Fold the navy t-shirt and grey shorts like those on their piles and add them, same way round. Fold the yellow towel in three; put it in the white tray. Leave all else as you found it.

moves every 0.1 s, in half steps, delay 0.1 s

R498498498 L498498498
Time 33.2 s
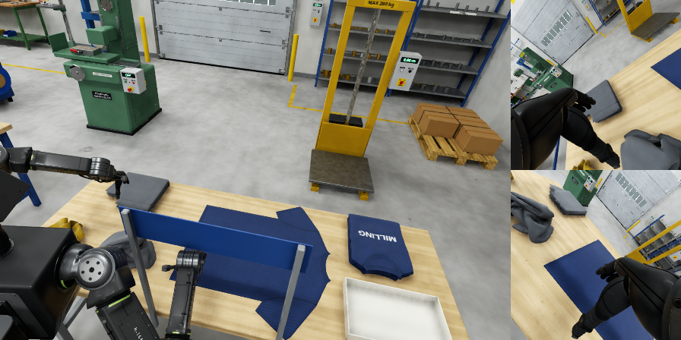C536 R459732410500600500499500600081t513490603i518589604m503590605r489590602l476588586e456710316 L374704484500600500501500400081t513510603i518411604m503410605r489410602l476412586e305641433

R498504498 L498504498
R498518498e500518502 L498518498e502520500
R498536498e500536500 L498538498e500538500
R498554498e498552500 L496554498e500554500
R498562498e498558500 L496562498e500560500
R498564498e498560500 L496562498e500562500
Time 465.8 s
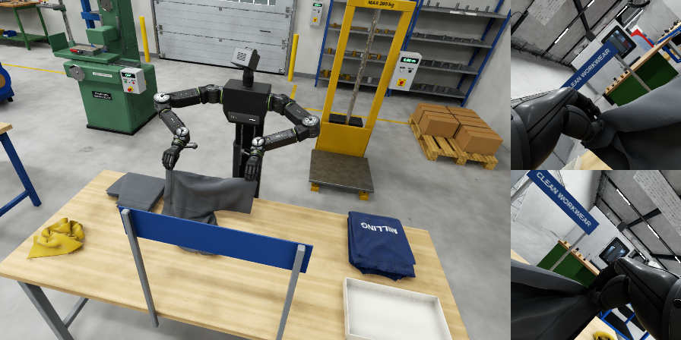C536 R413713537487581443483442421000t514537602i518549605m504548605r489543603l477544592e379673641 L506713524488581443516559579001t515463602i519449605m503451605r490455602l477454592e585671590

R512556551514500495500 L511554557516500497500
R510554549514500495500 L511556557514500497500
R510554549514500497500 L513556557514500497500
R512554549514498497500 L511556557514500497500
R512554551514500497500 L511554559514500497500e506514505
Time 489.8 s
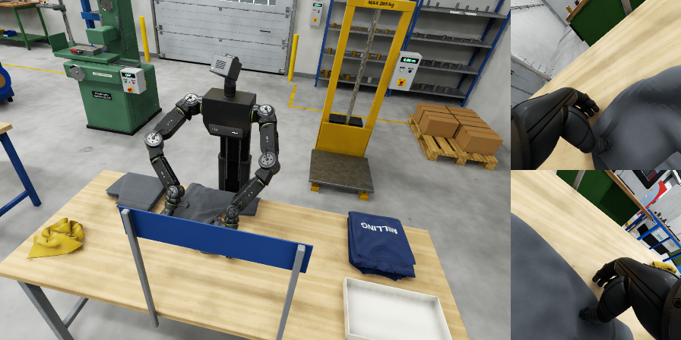C536 R408785505504600505445506417047t512509605i518569605m503570606r489570603l477572592e382700576 L487785474499600506493494600048t512491605i518430605m503430605r489430603l477429592e531701543

R500506504t500502500i500498500m500498500r500498500l500499500 L500504502t501488499i500506500m500503500
R500506502m500499500l500500499 L500504502t500497500i500502500m500501500r500502500l500501500
R502504502t500501500i500497500m500498500r500498500l500498500 L500504504t500492499i500506500m500504500r500504500l500504500
Rt500503500i500499500m500499500r500495500l500495500 L502504504t500501500i500501500m500501500r500501500l500501500
Rt501511499i500495500m500498500l500495500 L502506504t500494499i500504500m500502500r500504499l500504500
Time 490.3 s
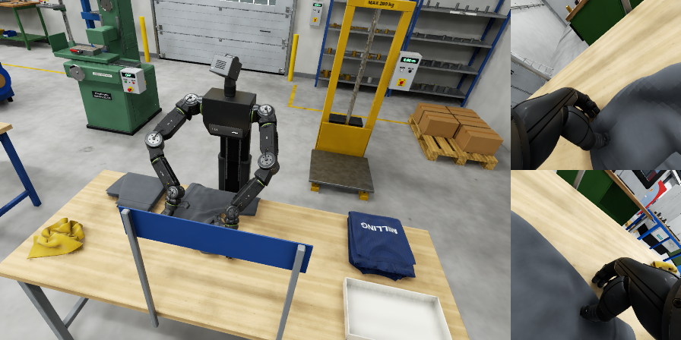C536 R408786505504600504445506417041t513513604i518566605m503567605r489565603l477567592e383700576 L487786474499600505493495600034t513482604i518437605m503434605r489437603l477436592e530701543

Rt501518497i500490499m500495500r500497500 Lt500504500i500499500m500502500r500499499l500498500
Rt501521494i500487498m500493499r500497500l500498500 L502504502m500503500r500498500
R500504504t499492501i500501500m500499500r500502500l500503500 L502504504502500500500i500499500
Rt499485503m500501501l500503500
R500502502 L502502504m500502500
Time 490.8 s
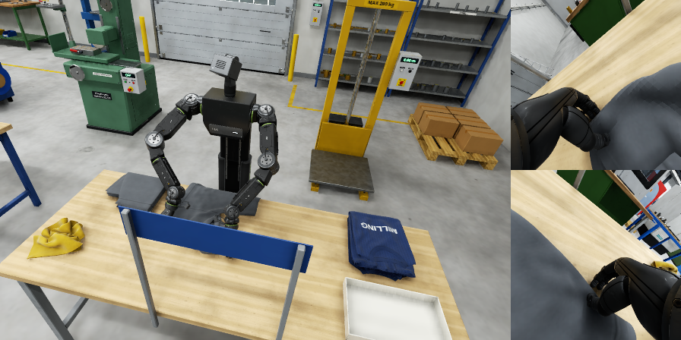C536 R409786505504600504445506417022t513525603i518558604m503562604r489562603l477564592e383700576 L487786474499600505493495600035t513485604i518437605m503436605r489436602l477434592e530702543

Rt500493501i500506501m500502501
Rt500496500
Rt500501500i500501501m500499501r500497499l500497500 L502504502t500498500i500502500m500502500r500503500l500501500
Rt500507499i500500501m500500501r500494499l500494500 Lt500497500i500501500m500501500r500506500l500506500
Rt501515498i500496500m500498500 Lt500490499i500505500m500502500
